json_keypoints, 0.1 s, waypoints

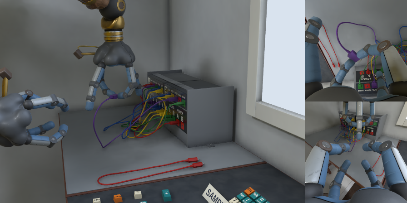R 425 -25 979, 54 83 -18, 53 -49 -70, 54, tips 0 -37 179, 37 0 179, 0 37 179, -38 0 179. L 560 160 985, 0 0 -100, -84 54 0, 14, tips 0 16 161, 116 0 177, 0 -18 161, -115 0 177. Base. Camera 728 -830 1209, -5 97 -23, 100 5 -3
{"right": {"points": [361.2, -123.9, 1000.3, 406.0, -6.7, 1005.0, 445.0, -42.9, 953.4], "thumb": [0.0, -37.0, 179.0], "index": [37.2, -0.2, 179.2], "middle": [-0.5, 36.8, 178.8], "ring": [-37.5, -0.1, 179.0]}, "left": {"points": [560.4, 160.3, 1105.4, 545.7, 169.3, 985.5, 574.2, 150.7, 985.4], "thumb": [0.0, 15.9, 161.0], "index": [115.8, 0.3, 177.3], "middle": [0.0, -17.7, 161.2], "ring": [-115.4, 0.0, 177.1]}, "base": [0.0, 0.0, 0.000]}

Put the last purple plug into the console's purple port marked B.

{"right": {"points": [382.5, -88.7, 999.7, 428.8, 27.8, 1004.6, 467.1, -8.4, 953.6], "thumb": [0.0, -37.1, 179.0], "index": [37.4, -0.2, 179.3], "middle": [-0.5, 36.9, 178.7], "ring": [-36.7, -0.5, 179.1]}, "left": {"points": [597.8, 166.6, 1084.0, 588.8, 172.0, 964.1, 605.8, 160.9, 964.0], "thumb": [0.0, 2.8, 150.5], "index": [115.7, 0.3, 177.4], "middle": [0.2, 4.3, 143.6], "ring": [-115.9, 0.0, 176.7]}, "base": [0.6, 0.2, -0.001]}
